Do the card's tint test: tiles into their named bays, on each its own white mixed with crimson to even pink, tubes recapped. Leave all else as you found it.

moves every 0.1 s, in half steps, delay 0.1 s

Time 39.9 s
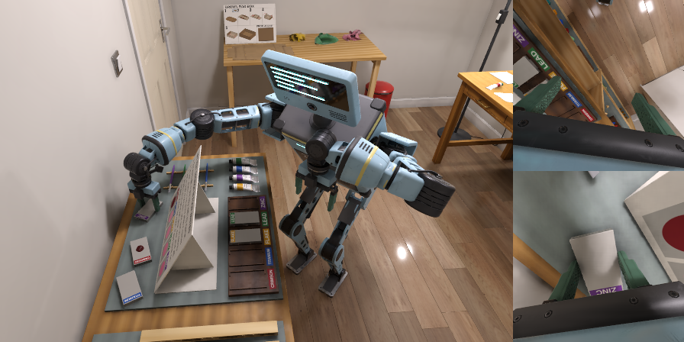C538 R392737490500600500593500463058e443678547 L543691450499600500575500434110e611653414

hold
R500500500500500500504
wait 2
R500484500
R500466500500498500500
R499448506500492500500
R500442513500484500500
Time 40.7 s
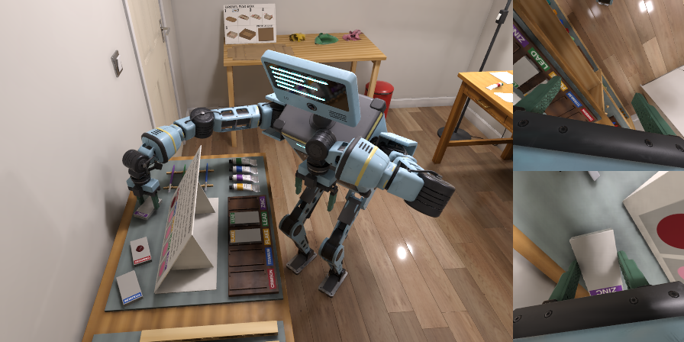C538 R392733490501600500593500465058e443676548 L543691450499600500575500434110e611653414

R498456530498462501500
R498478548500440500500
R498492558500430500500
R498496558500426500500
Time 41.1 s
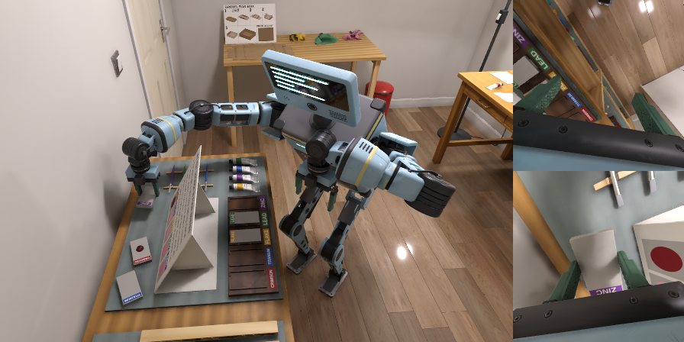C538 R392725500500600500600500505058e441671559 L543691450499600500575500434110e611653414

R500498560500426500500e492494563
R501496558500426500500e494494562
R514496555499424498500e496500568
R529498551499422498500e500502572
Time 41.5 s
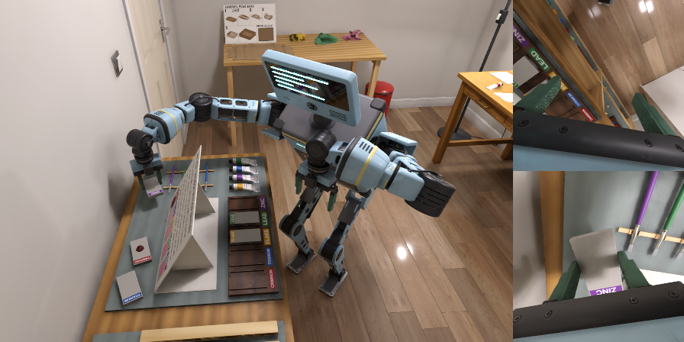C538 R392725511500600500586500551058e440671570 L543691450499600500575501434110e611652414

R541496547500424500500e504500574
R547498544500426500500
R550496542500426500500
R551500544502424499500
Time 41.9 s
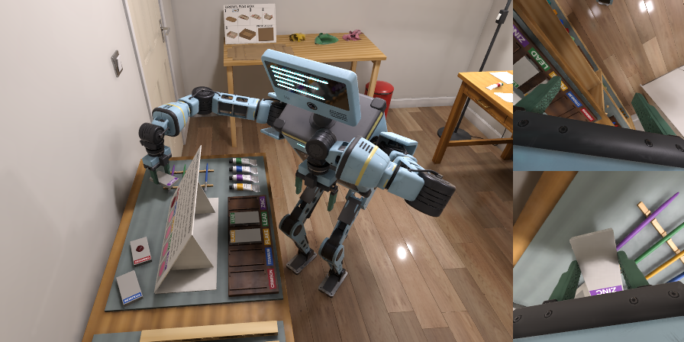C538 R401725521500600500544500590058e440671586 L543691450499600500575501434110e611652414

R554498541502424499500
R556498537500426500500
R560498529500424500500
R565498522500424497500
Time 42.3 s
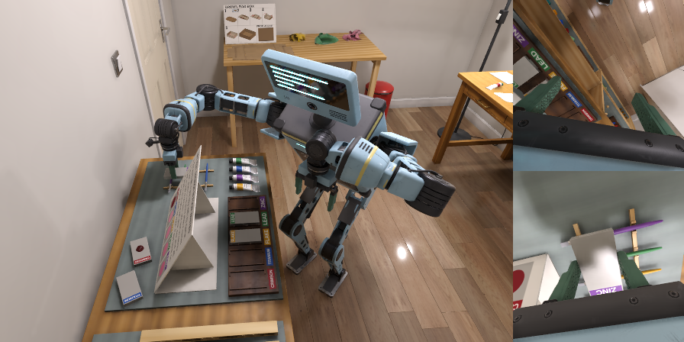C538 R415725530499600500480500598058e444675602 L543691450499600500575500434110e611652414

R568498520500424497500e515504537
R568498520500426500500e514502533
R568498520500426500500
R568498520502426499500
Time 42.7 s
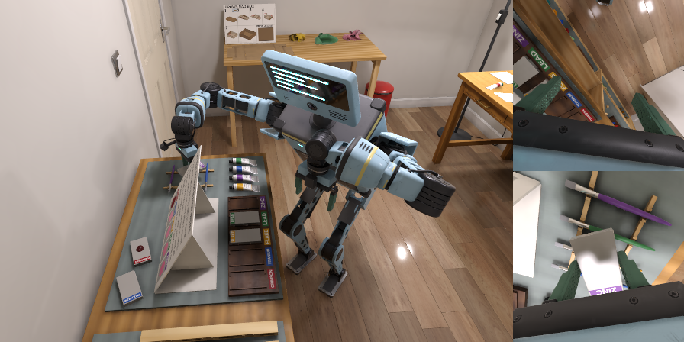C538 R428725534499600500436500577058e446676608 L543691450499600500575500434110e611652414

R568500520502424499500
R569500521502424499500
R569498521502424499500
R566498518500424500500
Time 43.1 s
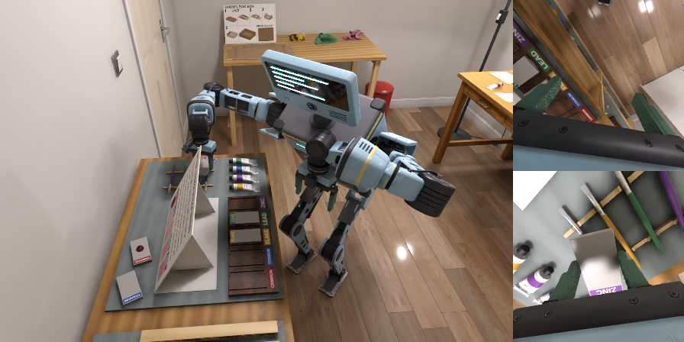C538 R443725538500600500404499530058e449678614 L543691450499600500575500434110e611652414

R564500509499424498500
R564500497500426497500
R562498475502426499500e486480467
R559498455502426499500e474466443
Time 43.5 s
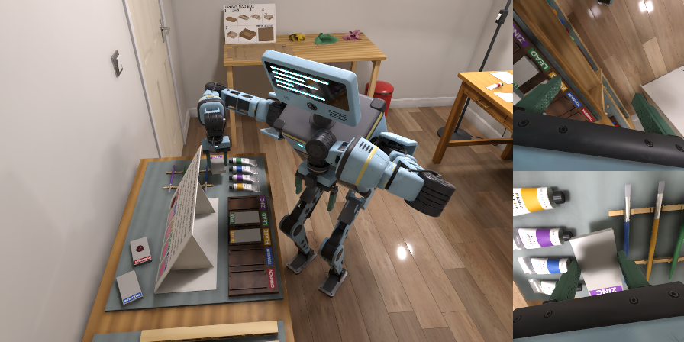C538 R459725538500600500406500466058e448678614 L543691450499600500575500434110e611653414

R556498442500424500500
R556500439500424500500
R559500436500424500500
R559498436499426498500
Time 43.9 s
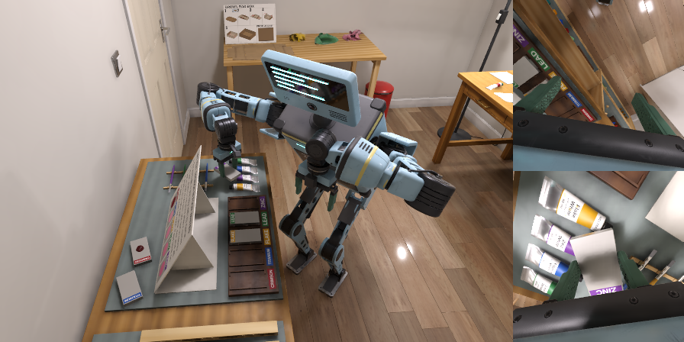C538 R470725526500600500435500424058e444672601 L543691450499600500575500434110e611652414

R556498433499430498500e489472401
R554498427500432500500e492474395
R548498414500442500500e502478382
R544498402499452498500e511486377
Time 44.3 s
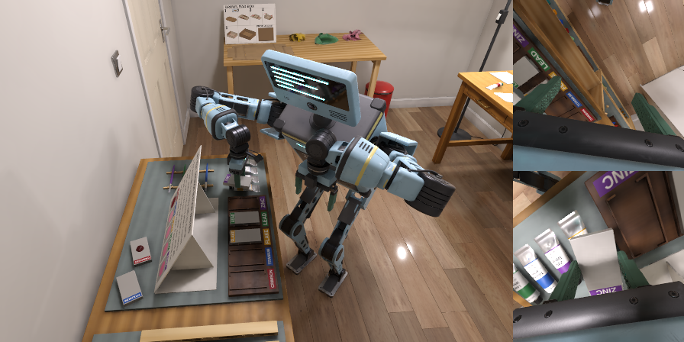C538 R482725511500600500482500402058e440667579 L543691450500600500575500434110e611652414

R534504412499466498500e515496398
R525514433500476500500e512502426
R512518461500488500500
R503516487
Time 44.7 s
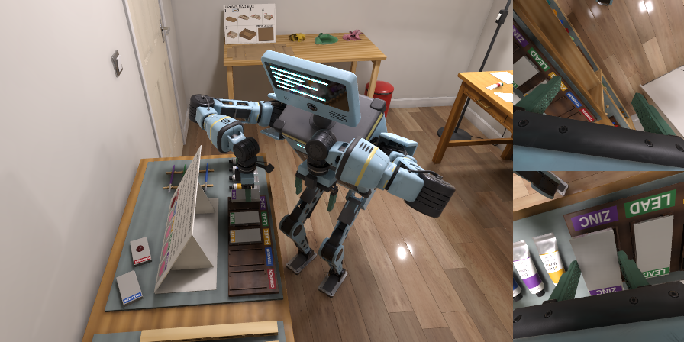C538 R489727493500600501506501400058e443666554 L543691450499600500575500434110e611653414

R500512500497500500500
R498504501
hold
hold
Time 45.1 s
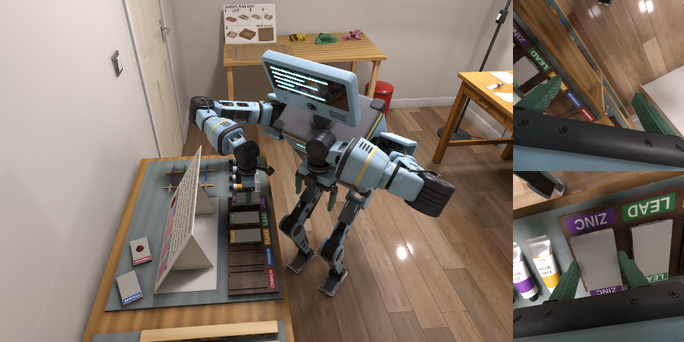C538 R489729493500600500507500400058e443667555 L543691450499600500575500434110e611653414

R493502498494500505500
R486506496488502507500
R485508497488502507500
R489510499489500506500
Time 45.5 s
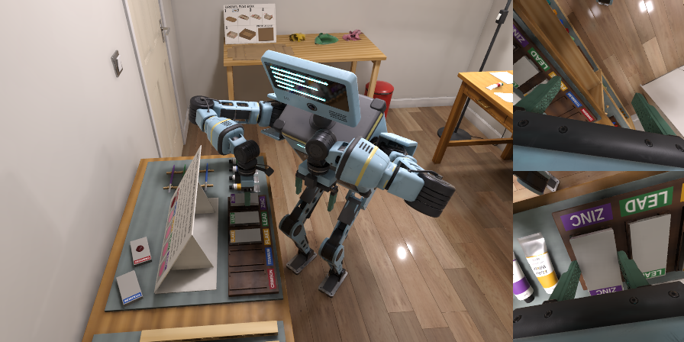C538 R487730492497600494506494400058e442667556 L543691450499600500575500434110e611653414

R494512499493500504500
R497510500
R500506500
R503502503
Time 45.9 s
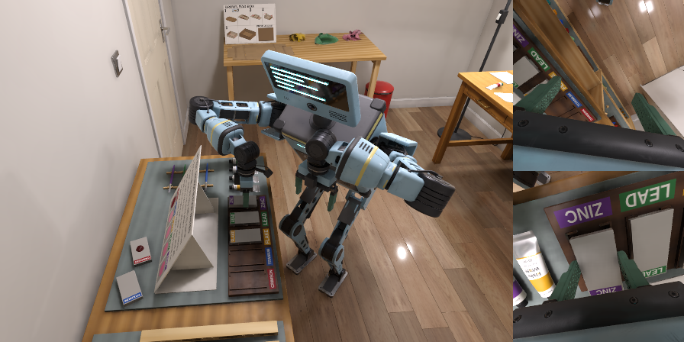C538 R486732492495599490506490401058e442668558 L543691450499600500575500434110e611653414

R504500505
R505498506
R504500502506500498500
R502504499511500494500
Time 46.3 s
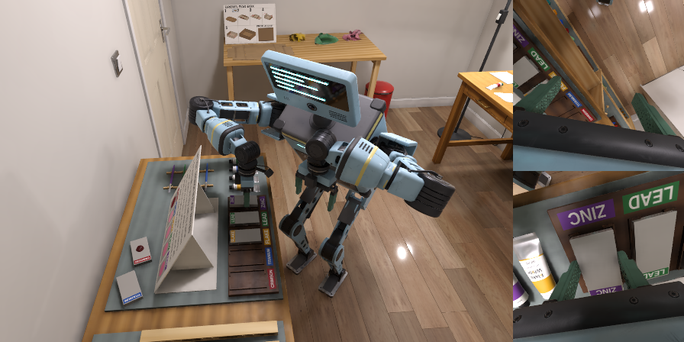C538 R487732493495599490506491401058e442669558 L543691450499600500575500434110e611653414

R499508498513500494500
R499508498513500494500
R500504500
hold
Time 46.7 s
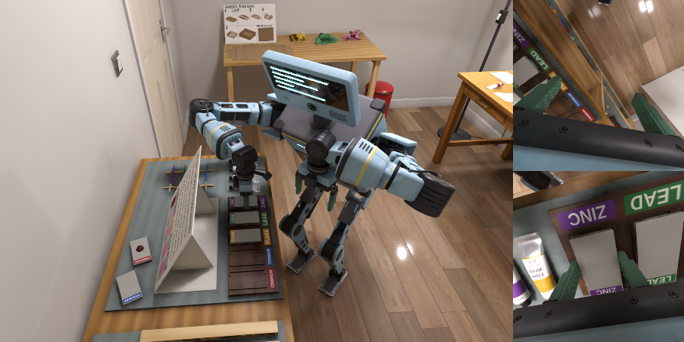C538 R487734493500600500506500400058e442670555 L543691450499600500575500434110e611653414

hold
hold
R500500500500500500510
hold
hold
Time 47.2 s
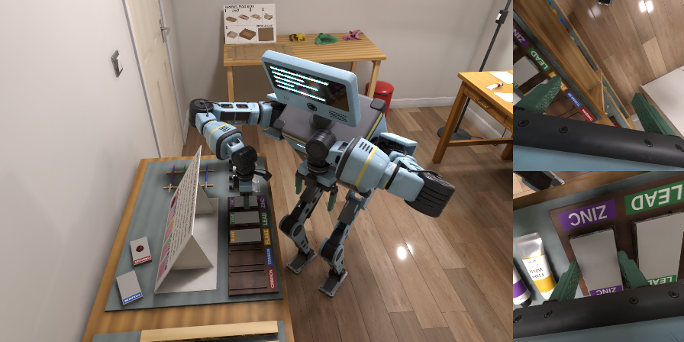C538 R487734493500600500506500400059e442670555 L543691450499600500575500434110e611653414

hold
R500496500
R500468500e506476501
R499442498
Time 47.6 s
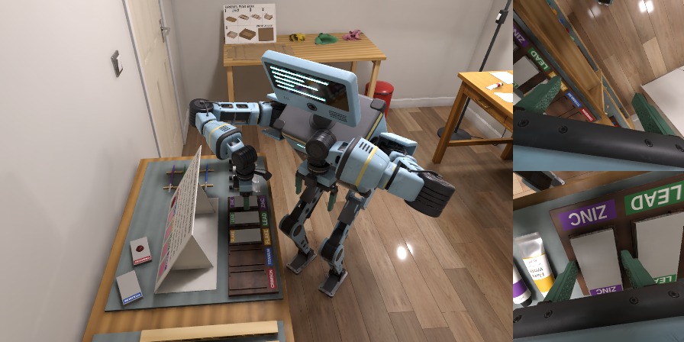C538 R487733493500600500506500400068e442670555 L543691450499600500575500434110e611653414

R499454498
hold
hold
hold
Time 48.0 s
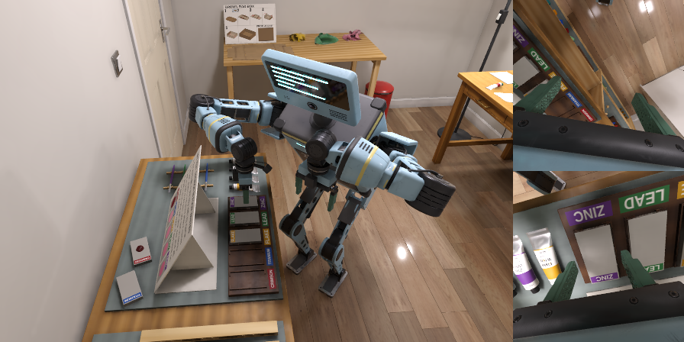C538 R486726493500600500506500400068e443665556 L543691450499600500575500434110e611652414

R501500502 B500500499
B500500492
R500500500 B500500480
B500500465
B499501452
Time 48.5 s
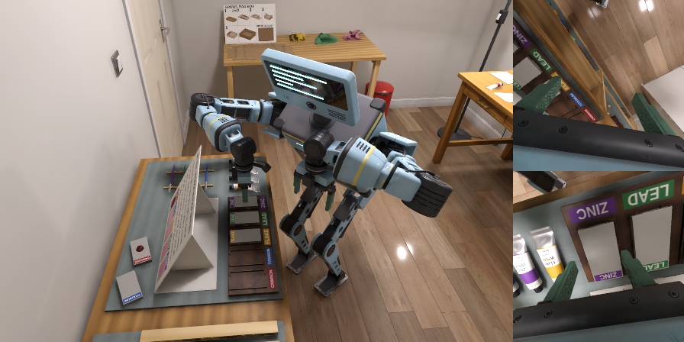C538 R485726495500600500503500400068e443665560 L541691451499600500573501432110e607652414

B499501442
B499501434
B500500429
B500500427
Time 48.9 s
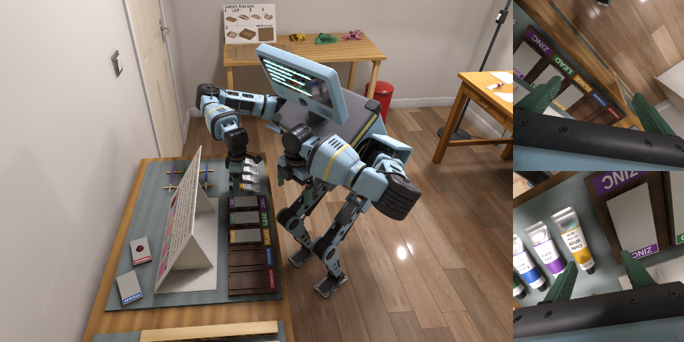C538 R478726513500600500486500401068e447665583 L525691460499600500561500421110e584652412

B500501429
B499501434
B499501441
B499500451
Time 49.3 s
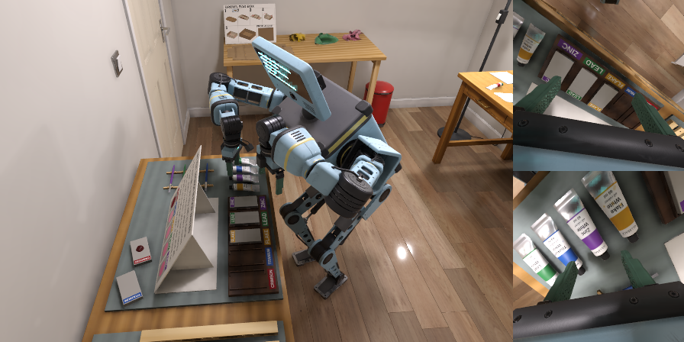C538 R472726536500600500465500406068e458665612 L507691474500600500542500409110e555652415

B500500464
B500500478
hold
hold
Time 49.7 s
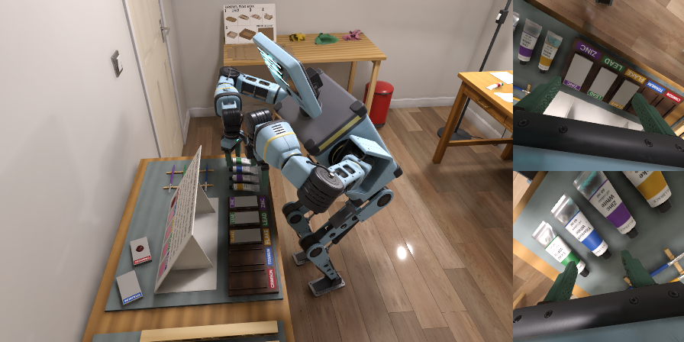C538 R472726550500600500455500411068e466665627 L499691484500600500532500405110e540652419

hold
hold
hold
R492498522 L492482493508490501460
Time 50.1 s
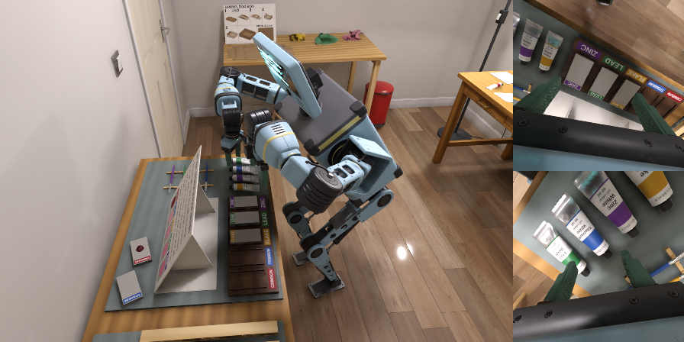C538 R472726550500600500455500411068e466665626 L499691484499600500532500405110e540652419

R484498549 L484460486519480501460
R475496578 L473438479528468500460
R469496595 L465420474537458499460
R471498583e541510579 L462414471539456499467e532496484
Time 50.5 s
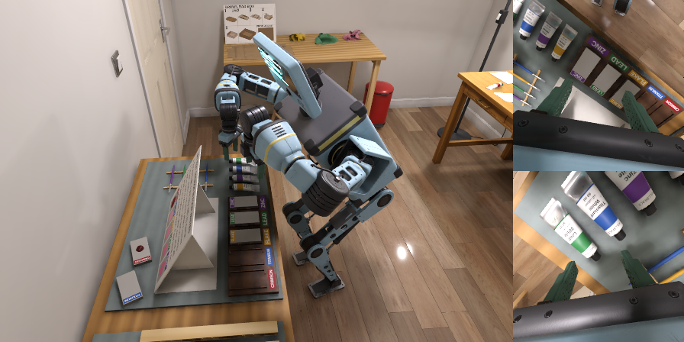C538 R468725562500600500455500411068e470667637 L495681480498599516548515414070e543653417

R480498561 L459416468540456500500e528494487
R491498531 L450430458540454500500
R497500509 L439448445540454500500
L428474430538456501500
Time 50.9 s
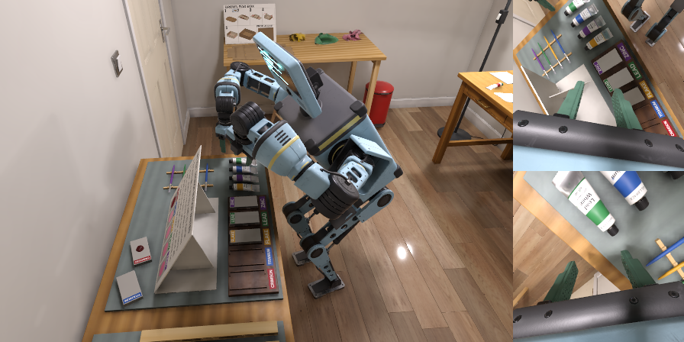C538 R464725573500600499455499411068e477669650 L485663472488589543573538443044e549653414

R500500500 L417492420538456501500
L412500414539456499500e502526490
L414502415538458501500
L425508425532462501500
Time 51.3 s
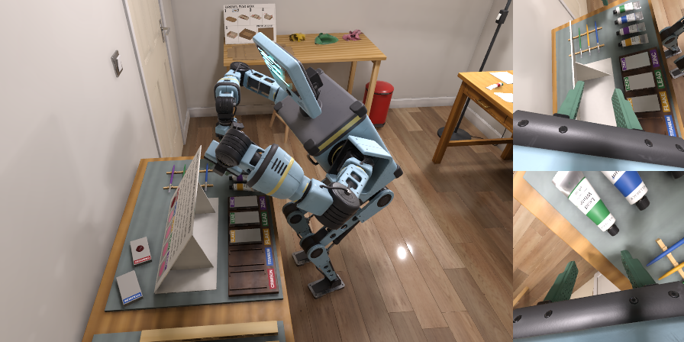C538 R464725573500600500455500411068e477669650 L467661455471573561586548483044e550659411

L444516445523472500500
L466522470513484500500
L488524491504494501500
hold
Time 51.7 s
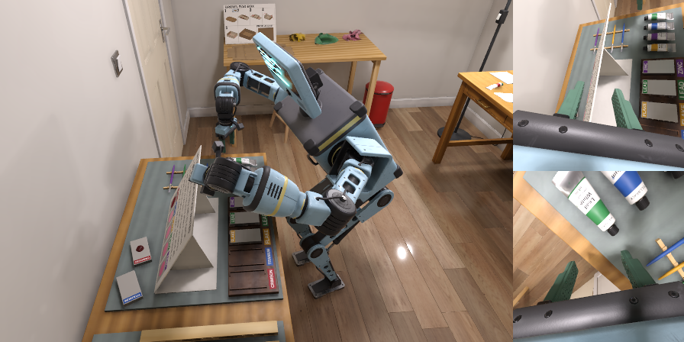C538 R464725573500600500455500411068e477669650 L457664444460564566587549506044e548664410

L502504501
L500500500500500500500
hold
L499502502
L495506507
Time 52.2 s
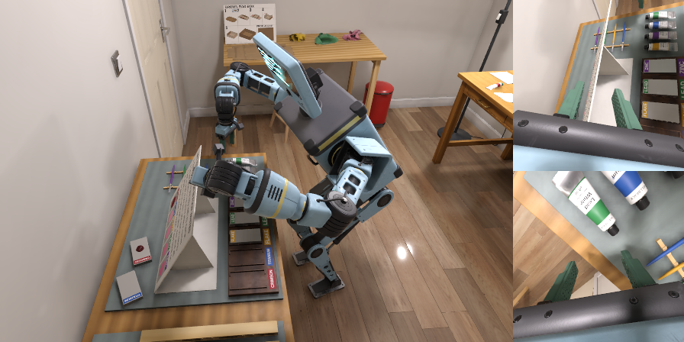C538 R464725573500600500455500411068e477669650 L457666444459563566587550506044e549665409

L491512512
L484518520
L480524525
L479526527
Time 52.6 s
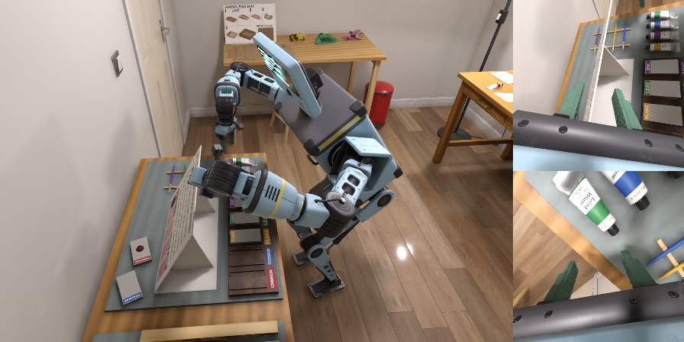C538 R464725573500600500455500411068e477669650 L455668447459564566587550506044e548666410

L482524525
L485522522
L486522520
L488522521
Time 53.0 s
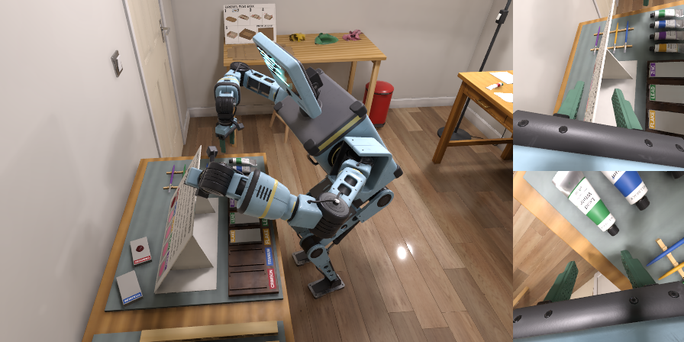C538 R464725573500600500455500411068e477669650 L451673452459564566587550506044e545668411

L488520521e497500503
L489516517
L493510512
L495506507
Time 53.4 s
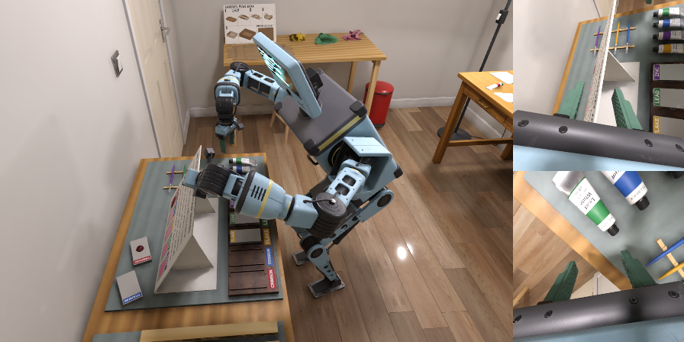C538 R464725573500600500455500411068e477669650 L448678457459563566587550506044e543668412

L497502501
hold
L501500498500500500496
hold
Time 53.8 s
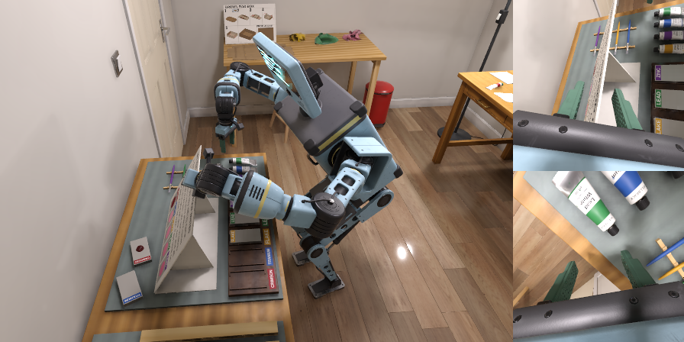C538 R464725573500600500455500411068e477669650 L448678458459564566587550506044e543669412

L500500500500500500496
hold
L500500500500500500496
hold
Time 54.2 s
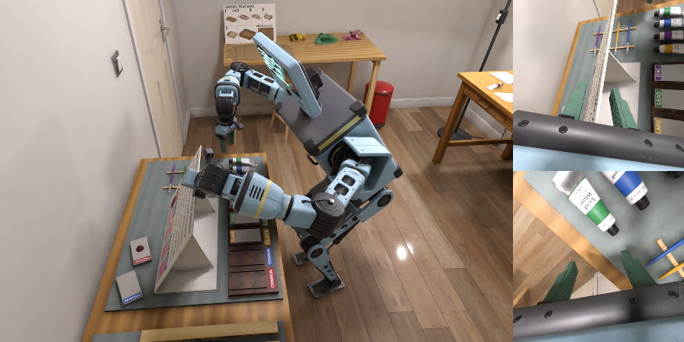C538 R464725573500600500455500411068e477669650 L448678457459564566587550506036e543669412

L500500500500500500496
hold
L500500500500500500496
hold
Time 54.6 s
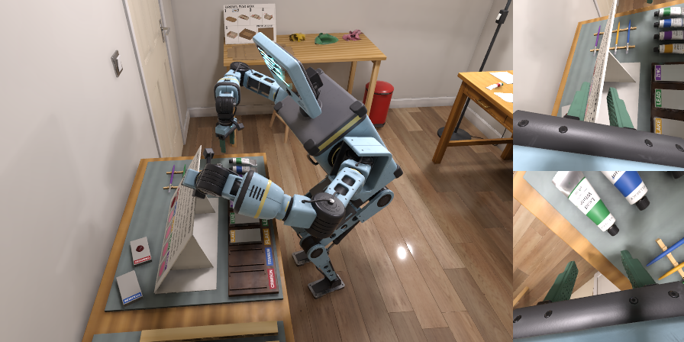C538 R464725573500600500455500411068e477669650 L448678457459564566587550506028e543669412

L500500500500500500496
hold
L500500500500500500496
hold
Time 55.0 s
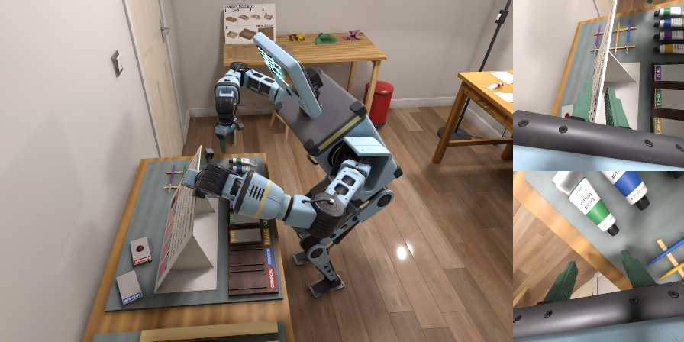C538 R464725573500600500455500411068e477669650 L448678457459564566587550506020e543669412

L500500500500500500496
hold
L500500500500500500497
hold
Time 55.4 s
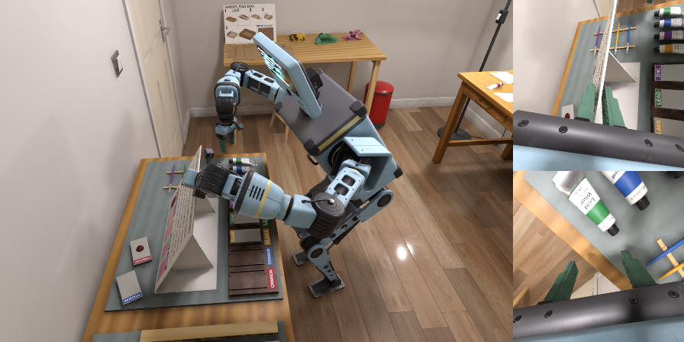C538 R464725573500600500455500411068e477669650 L448678457459564566587550506012e543669412

L500500500500500500497
hold
L502500501500500500497
hold
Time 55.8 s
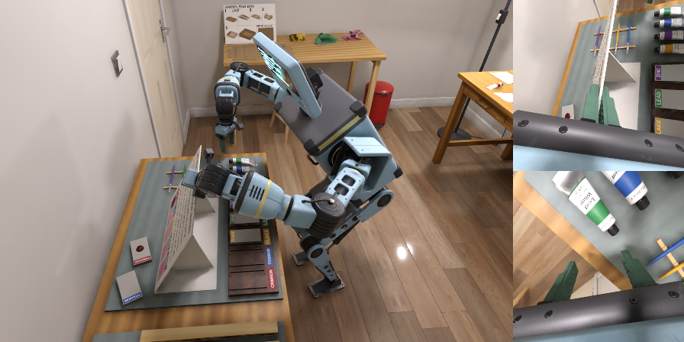C538 R464725573500600500455500411068e477669650 L447678457459563565586550506003e543669412

hold
L500500500501500498505
hold
hold
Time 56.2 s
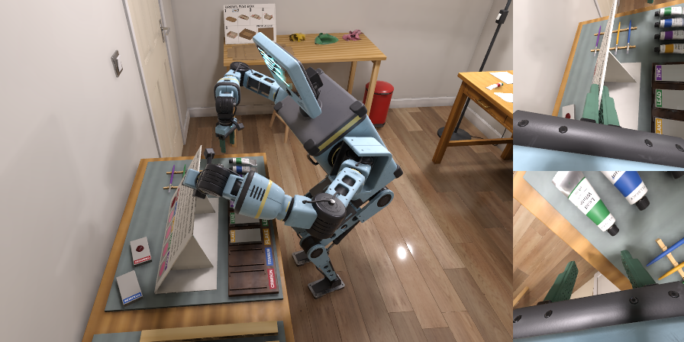C538 R464725573500600500455500411068e477669650 L448678457459563565586550506003e543669411

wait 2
L500486500
L500470500
L499448502
L502434501
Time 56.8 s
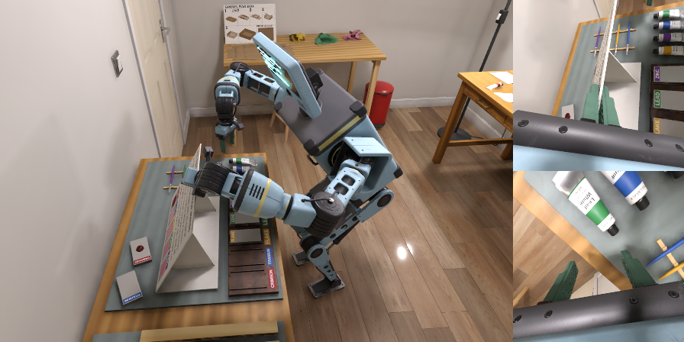C538 R464725573500600500455500411068e477669650 L448676457460564566587549506003e542667412

L520438499
L539448498500500504500
L566460495
L586468493e568494467
